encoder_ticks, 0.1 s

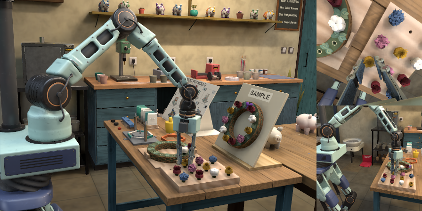R joints -23 48 -29 99 33 42 -63, 544 15 60, 0 0 -100, 65 -76 0, 32. Torso joints 370. Base. Camera -99 -1051 551, 43 88 -21, 90 -43 3
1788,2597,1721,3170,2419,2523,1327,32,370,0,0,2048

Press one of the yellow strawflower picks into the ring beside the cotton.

1789,2597,1721,3170,2419,2522,1327,28,370,0,0,2048
